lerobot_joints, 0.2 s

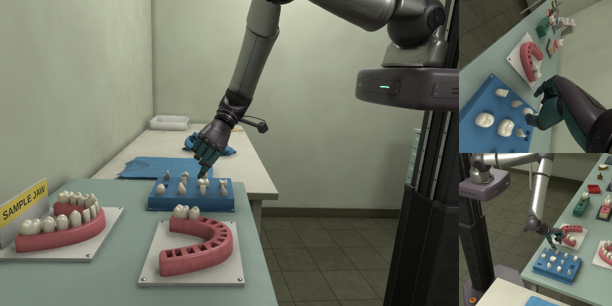R joints -15 81 -45 99 -61 -81 -8, 541 -48 100, 47 -4 -88, 11 99 1, 27, tips 15 18 124, 15 76 125, 6 44 74, -10 41 65, -22 40 58. Torso joints 918. Base. Camera 529 755 352, -7 -97 -24, -100 6 4
{"j1.pos": -14.7, "j2.pos": 81.1, "j3.pos": -45.5, "j4.pos": 98.6, "j5.pos": -60.5, "j6.pos": -80.6, "j7.pos": -8.5, "grip.pos": 28, "thumb_x.pos": 15.3, "thumb_y.pos": 17.9, "thumb_z.pos": 124.0, "index_x.pos": 15.3, "index_y.pos": 75.8, "index_z.pos": 125.5, "middle_x.pos": 6.0, "middle_y.pos": 43.6, "middle_z.pos": 73.8, "ring_x.pos": -10.1, "ring_y.pos": 40.5, "ring_z.pos": 65.4, "little_x.pos": -21.8, "little_y.pos": 39.7, "little_z.pos": 58.5, "t1.pos": 917.6, "forward.pos": 0.0, "left.pos": 0.0, "turn_left.pos": 0.0}

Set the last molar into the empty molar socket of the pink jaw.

{"j1.pos": -7.4, "j2.pos": 85.0, "j3.pos": -48.1, "j4.pos": 92.2, "j5.pos": -65.8, "j6.pos": -85.7, "j7.pos": -11.8, "grip.pos": 28, "thumb_x.pos": 15.4, "thumb_y.pos": 18.0, "thumb_z.pos": 124.0, "index_x.pos": 15.2, "index_y.pos": 76.5, "index_z.pos": 125.5, "middle_x.pos": 6.1, "middle_y.pos": 43.8, "middle_z.pos": 74.0, "ring_x.pos": -10.1, "ring_y.pos": 40.5, "ring_z.pos": 65.2, "little_x.pos": -21.5, "little_y.pos": 39.7, "little_z.pos": 58.5, "t1.pos": 917.5, "forward.pos": -0.1, "left.pos": -0.1, "turn_left.pos": 0.0}
